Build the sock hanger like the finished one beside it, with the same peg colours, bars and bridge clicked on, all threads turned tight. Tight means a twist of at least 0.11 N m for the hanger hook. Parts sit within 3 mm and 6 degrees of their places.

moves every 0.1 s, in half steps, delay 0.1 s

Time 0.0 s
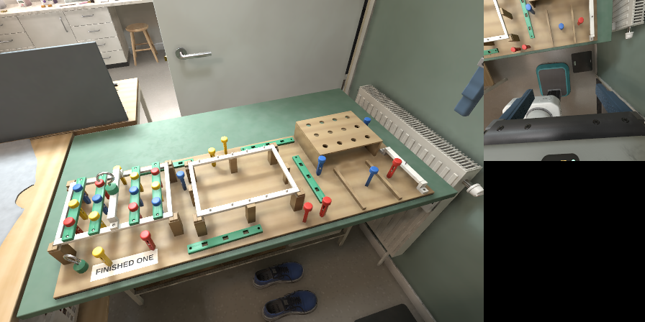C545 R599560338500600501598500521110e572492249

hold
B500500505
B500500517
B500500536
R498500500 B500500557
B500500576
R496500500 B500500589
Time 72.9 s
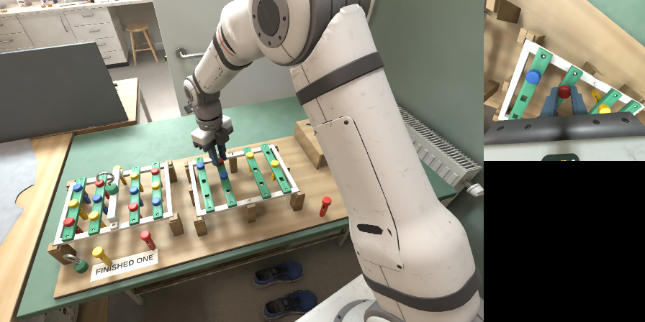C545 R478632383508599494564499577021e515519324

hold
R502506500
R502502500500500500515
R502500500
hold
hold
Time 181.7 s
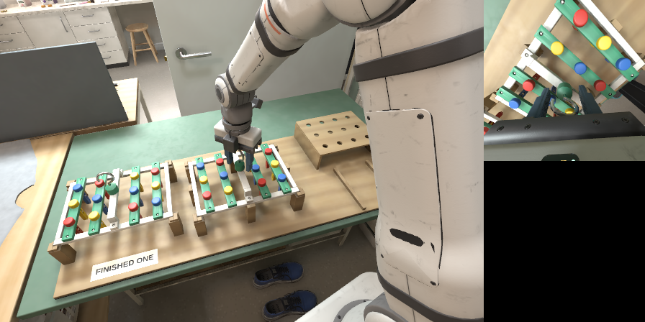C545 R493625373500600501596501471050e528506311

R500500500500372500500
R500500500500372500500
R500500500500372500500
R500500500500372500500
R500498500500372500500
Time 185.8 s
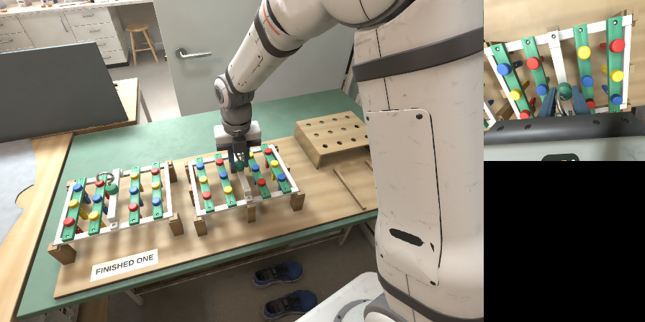C545 R493626373500600501600500494027e528506311

R500498500500624500500
R500498500500626500500
R502498500500622500500
R502498500500606500500
R502498500500588500500
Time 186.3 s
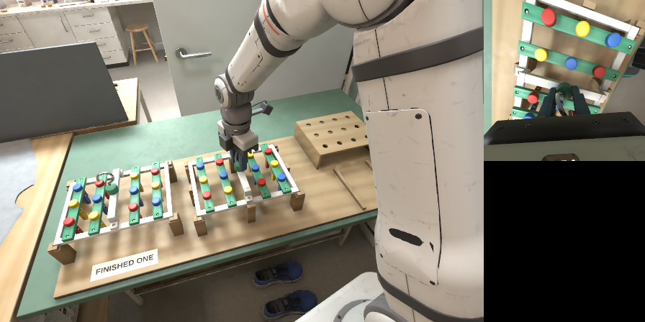C545 R493626373500600500543500410027e528506311

R500498500500570500500
R500498500500558500500
R500498500500548500500
R500498500500540500500
R500498500500530500500
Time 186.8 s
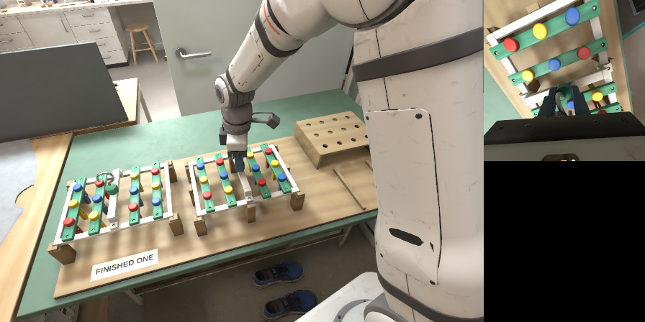C545 R493626373500600500491500400027e528506311

R500498500500520500500
hold
R500498500500506500500
hold
hold
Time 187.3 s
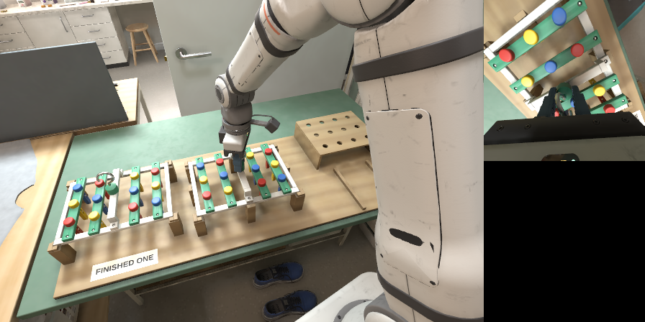C545 R493626372500600500480500402027e528506311

R500498500500502500519
hold
hold
R500500500
hold
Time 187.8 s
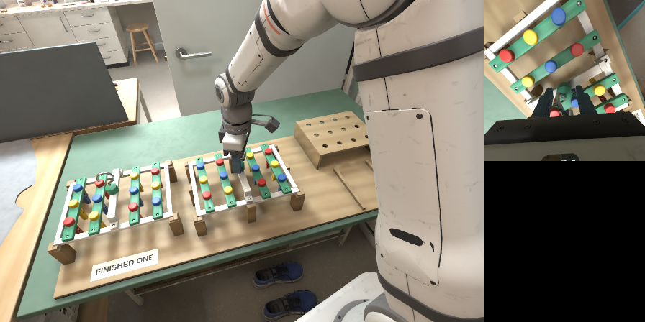C545 R493625373500600500479500402046e528506311

hold
R500498500
R500486500
R500468500500500500514
R500434498
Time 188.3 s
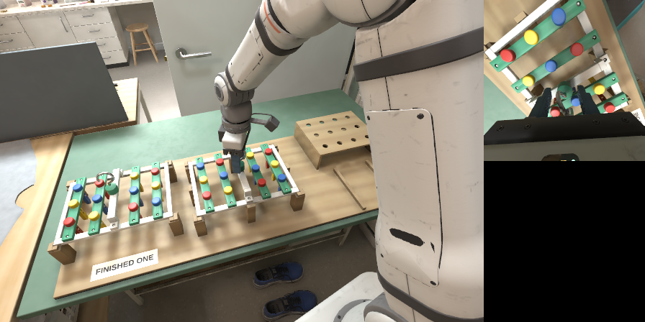C545 R493623373500600500479500402046e529505310

R502404498
R502384498502498500500
R502382496500492500500
R503386486500476500500
R508396471500456500500
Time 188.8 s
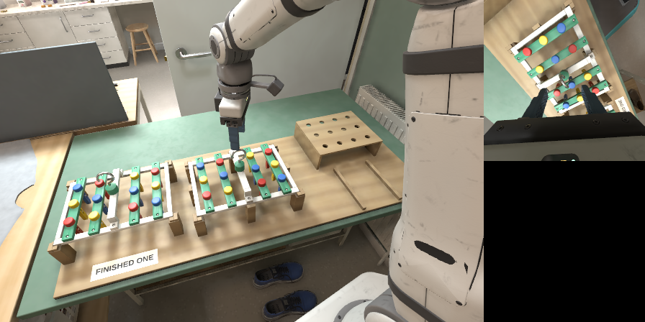C545 R494596371500600501486500401060e536498297

R512426455500430500500
R515458443500410500500
R517486436498398500500
R517496436498398500500
R515500443500408500500
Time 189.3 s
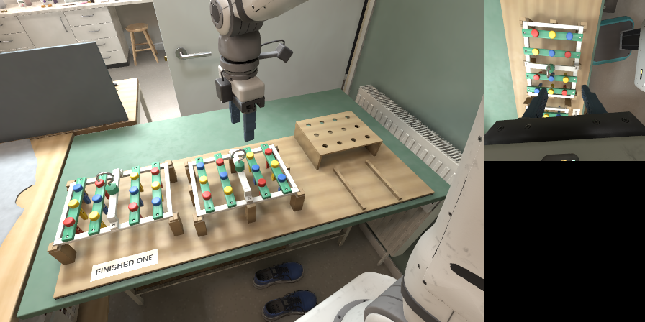C545 R497585357499600500557501418060e544494283

R512500455500424500500
R508500471500450500500
R505500486500474498500
R502500494
R500500498498498500500
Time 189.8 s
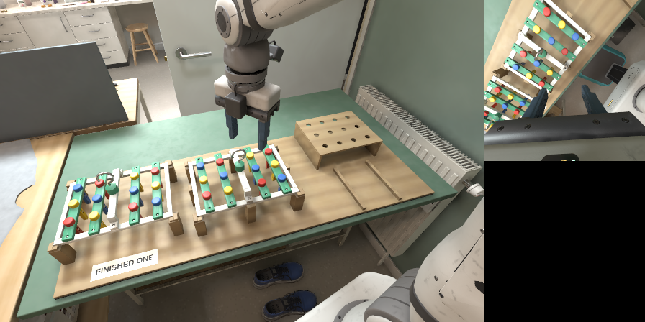C545 R499585350500600501584501446060e547493277

hold
hold
hold
hold
hold
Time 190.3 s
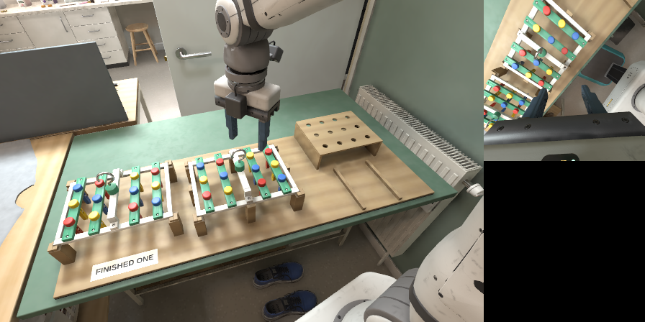C545 R499585350499600500584501446060e547493278

hold
hold
hold
hold
hold
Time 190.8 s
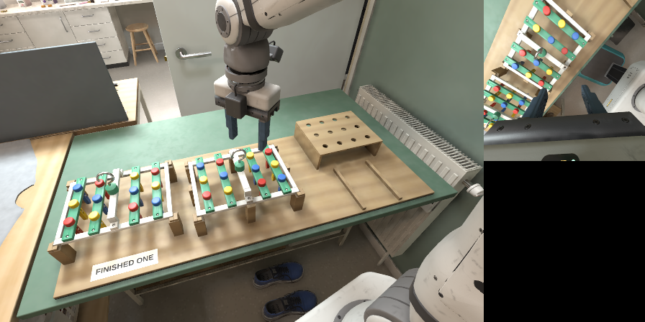C545 R499585350499600500584501446060e547493278

done
